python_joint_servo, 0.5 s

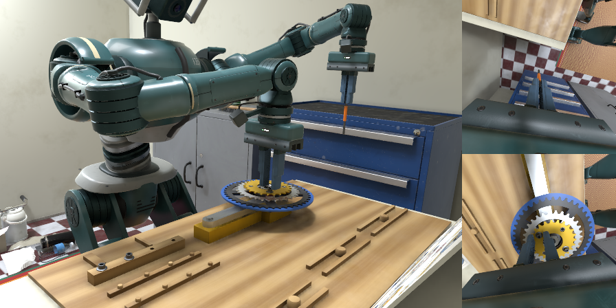R joints 86 19 -80 96 -93 99 168, 441 -30 89, 0 0 -100, -100 4 0, 19. L joints 144 62 -126 102 115 -98 125, 408 346 233, 0 0 -100, -100 -3 0, 4. Torso joints 323. Base. Camera 875 -647 321, -64 73 -23, 75 67 4
right.servo_j([1.497, 0.334, -1.388, 1.668, -1.624, 1.735, 2.933])
right.gripper.move(0.019)
left.servo_j([2.514, 1.086, -2.207, 1.780, 2.008, -1.717, 2.187])
left.gripper.move(0.004)
torso.move(0.323)
base.move(0.000, 0.000, 0.000)

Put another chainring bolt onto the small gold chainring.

right.servo_j([1.499, 0.601, -1.345, 1.852, -1.578, 1.764, 2.296])
left.gripper.move(0.000)
